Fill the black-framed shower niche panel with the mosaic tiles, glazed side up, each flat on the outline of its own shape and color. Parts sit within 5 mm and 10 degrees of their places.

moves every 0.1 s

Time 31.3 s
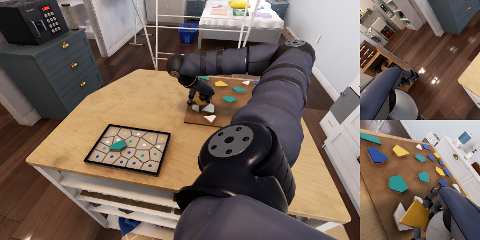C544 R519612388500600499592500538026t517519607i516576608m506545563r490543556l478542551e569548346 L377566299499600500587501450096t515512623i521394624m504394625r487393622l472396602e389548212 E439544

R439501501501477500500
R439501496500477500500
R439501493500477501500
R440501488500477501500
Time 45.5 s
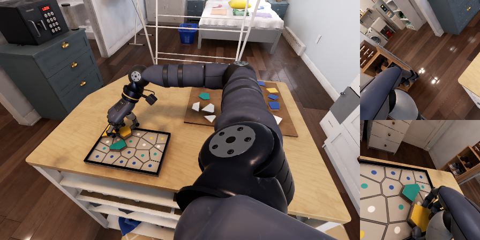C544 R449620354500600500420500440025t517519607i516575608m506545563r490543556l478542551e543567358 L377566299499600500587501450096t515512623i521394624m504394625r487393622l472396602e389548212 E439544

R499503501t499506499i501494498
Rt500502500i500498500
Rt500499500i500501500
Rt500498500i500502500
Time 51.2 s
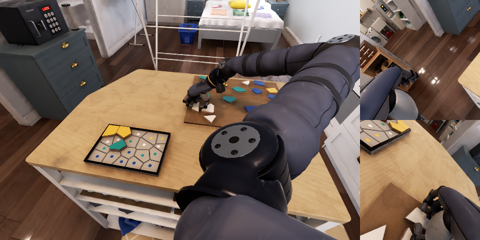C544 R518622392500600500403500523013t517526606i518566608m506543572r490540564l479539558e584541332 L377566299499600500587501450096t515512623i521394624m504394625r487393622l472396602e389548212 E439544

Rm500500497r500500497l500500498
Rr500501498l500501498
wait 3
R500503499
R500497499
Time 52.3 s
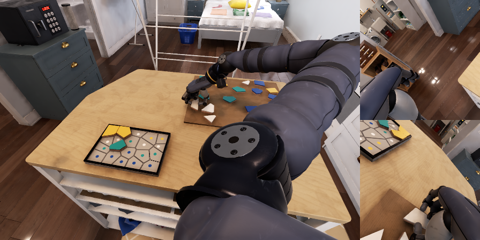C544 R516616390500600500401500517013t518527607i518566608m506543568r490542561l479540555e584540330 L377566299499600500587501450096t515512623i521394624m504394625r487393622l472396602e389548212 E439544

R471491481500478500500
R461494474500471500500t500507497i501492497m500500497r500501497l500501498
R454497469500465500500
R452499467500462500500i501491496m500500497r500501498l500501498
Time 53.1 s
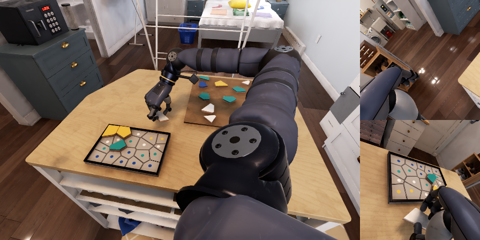C544 R479613366500600500431500427013t518527607i518566608m506544563r490543557l478542551e562554351 L377566299499600500587501450096t515512623i521394624m504394625r487393622l472396602e389548212 E439544

R456502470499466500500
R464503475499472500500
R473504482500480500500
R484504489500488500500
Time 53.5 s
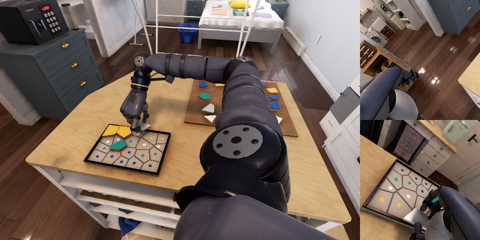C544 R464614356500600500467500406013t518527607i518566608m506544563r490543557l478542551e543564358 L378566299499600500587501450096t515512623i521394624m504394625r487393622l472396602e389548212 E439544

R492505494500494500500
R497507498
R500508499
R500505500500500500500t499508497m500501499r499500499
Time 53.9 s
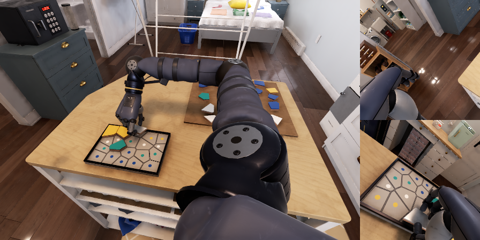C544 R461616354500600500472500404013t518527607i518566608m506544563r490543557l478542551e539565359 L377566299499600500587501450096t515512623i521394624m504394625r487393622l472396602e389548212 E439544

R500502500
hold
hold
R501502499
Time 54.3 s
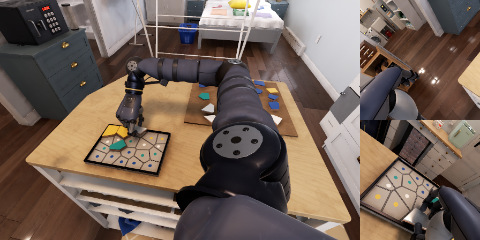C544 R461616354500600500473500404013t517527607i518566608m506545563r489543556l478542551e539566359 L377566299499600500587501450096t515512623i521394624m504394625r487393622l472396602e389548212 E439544

R501502499500501500500
R500504499
R500505500
R499507500
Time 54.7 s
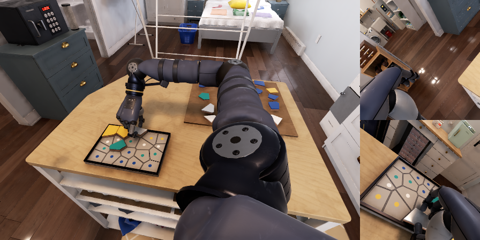C544 R461618354500600500472500404013t517527607i518566608m506545563r489543556l478542551e539566359 L377566299499600500587501450096t515512623i521394624m504394625r487393622l472396602e389548212 E439544

R499507501
R499508501
R499508501t500506497i501493497
Rt500502499i500498499
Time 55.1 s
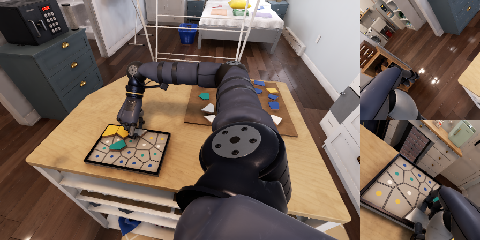C544 R461620355500600500472500404013t517527607i518566608m506545563r489543556l478542551e539567359 L377566299499600500587501450096t515512623i521394624m504394625r487393622l472396602e389548212 E439544

Rt500499500i500501500
Rt500497500i500502500
Ri500503500
Ri500502500
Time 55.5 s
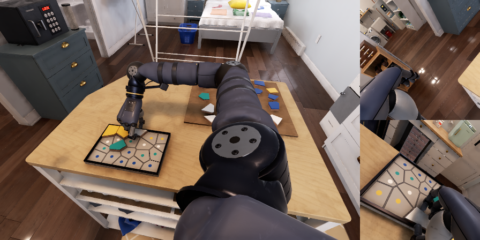C544 R461621355500600500472500404017t516524607i517569608m506545563r489543556l478542551e539567359 L377566299499600500587501450096t515512623i521394624m504394625r487393622l472396602e389548212 E439544

R500500500
R500494500
R498486501m500499503r500499502l500499502
R492478505t500501500m500498507r501497504
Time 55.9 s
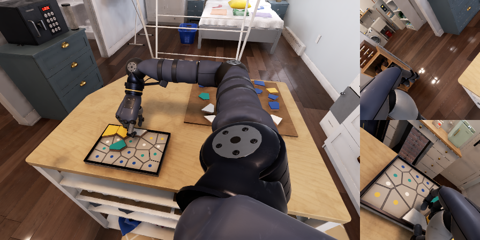C544 R460616355500600500472500404017t517524607i517569608m506544564r490542557l478541552e538566359 L377566299499600500587501450096t515512623i521394624m504394625r487393622l472396602e389548212 E439544

R487474509m500498507r501497505l501498505
R490483507m500500507r500499506l501499503
R496495503m500500505e496495501
Rr500501503l501499503
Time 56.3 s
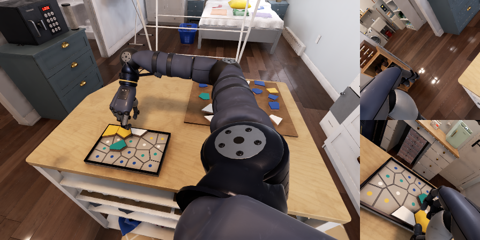C544 R457610358500600500472500404016t517525607i517569608m506543573r490540564l478540556e534565360 L378566299499600500587501450096t515512623i521394624m504394625r487393622l472396602e389548212 E439544

Rr500500502
R501501500500501500500t500496500i499504500r500500502
R506501500500502500500t499491501i499509500l500500502
R513501501500503500500t499492500
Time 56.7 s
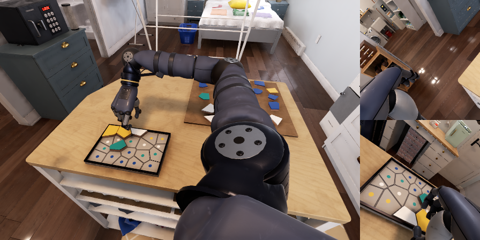C544 R459610358500600500470500405025t516519607i517575608m506543574r490540566l479539559e536565360 L378567299499600500587501450096t515512623i521394624m504394625r487393622l472396602e389548212 E439544

R525500503500505500500
R537500505500508500500
R550500507500511500500
R560500508500512500500
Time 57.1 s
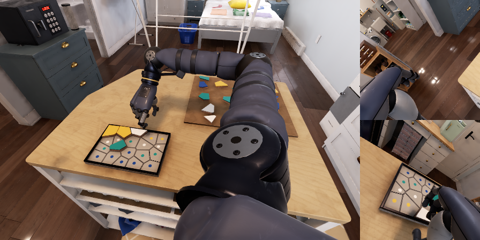C544 R476610360500600500458500409029t516516607i516578608m506543574r490540566l479539560e552559356 L377566299499600500587501450096t515512623i521394624m504394625r487393622l472396602e389548212 E439544

R563500509500513500500
R563500508500513500500
R563501508500514500500e548474464
R563501509499514500500
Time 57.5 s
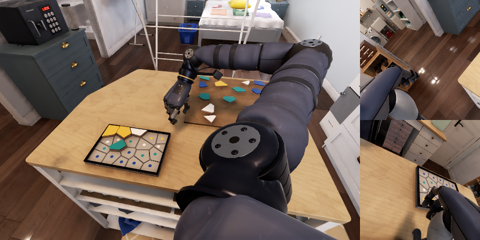C544 R504610363500600500440500420029t516516607i516578608m506543574r490540566l479539560e574547342 L377566299499600500587501450096t515512623i521394624m504394625r487393622l472396602e389548212 E439544

R563500509499513500500
R563500509500513500500
R563501509500513499500
R563501509500513499500
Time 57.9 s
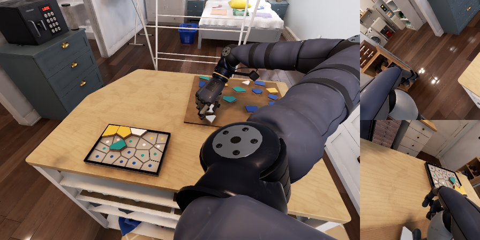C544 R531609367500600500425500433029t516516607i516578608m506543574r490540566l479539560e587539326 L377566299499600500587501450096t515512623i521394624m504394625r487393622l472396602e389548212 E439544

R562501509500514500500
R563500509500514500500
R563500509500513499500
R563501508500513499500
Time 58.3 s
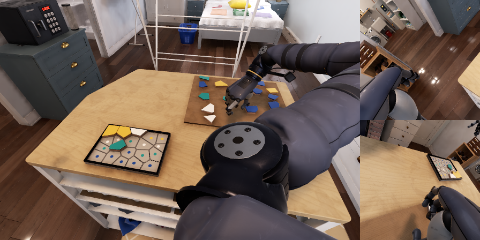C544 R559609370499600500413500450029t516516607i516578608m506543574r490540566l479539560e594537315 L377566299499600500587501450096t515512623i521394624m504394625r487393622l472396602e389548212 E439544

R563502508500513499500
R562501509500513499500
R560502509500513499500e502504498
R556503508500512499500e500506504
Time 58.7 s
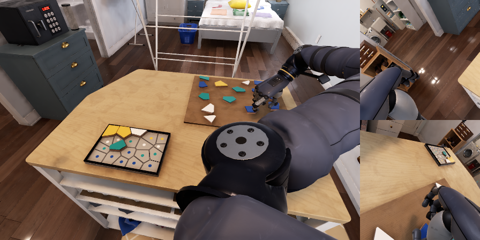C544 R586610373500600500405500468029t516516607i516578608m506543574r490540566l479539560e596540311 L377566299499600500587501450096t515512623i521394624m504394625r487393622l472396602e389548212 E439544

R546504507500510499500e498506507
R534504505500507499500
R520504503500504499500
R510504502500502500500
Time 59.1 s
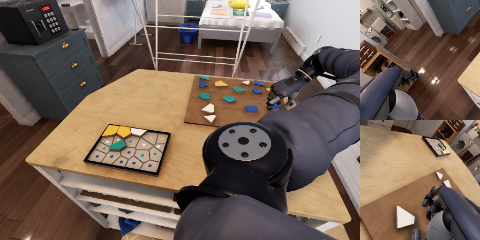C544 R598611374500600500403500477029t516516607i516578608m506543574r490540566l479539560e595544314 L377566299499600500587501450096t515512623i521394624m504394625r487393622l472396602e389548212 E439544

R504503501
hold
R499501500500500499500
hold
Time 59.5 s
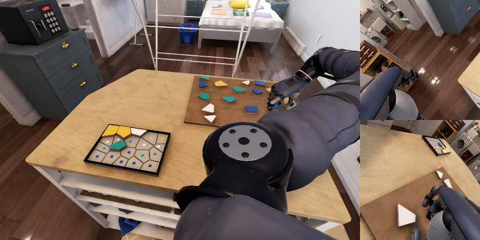C544 R599611375500600500403500478029t516516607i516578608m506543574r490540566l479539560e595545315 L377566299499600500587501450096t515512623i521394624m504394625r487393622l472396602e389548212 E439544

R500501500
R501503498
R503511490
R505520484
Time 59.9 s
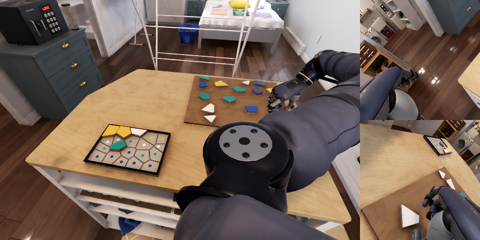C544 R600614372500600500403500478029t516516607i516578608m506543574r490540566l479539560e596545313 L377566299499600500587501450096t515512623i521394624m504394625r487393622l472396602e389548212 E439544

R504522487
R501520495
R500516500
R500512501
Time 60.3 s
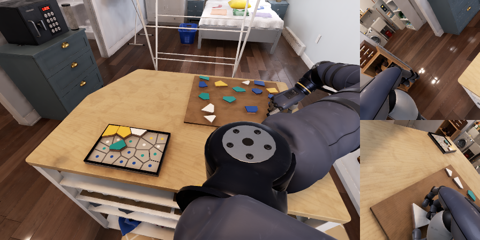C544 R600622370500600500403500478029t516516607i516578608m506543574r490540566l479539560e597549311 L377566299499600500587501450096t515512623i521394624m504394625r487393622l472396602e389548212 E439544

R500506500
hold
hold
Rt501504500i500497500
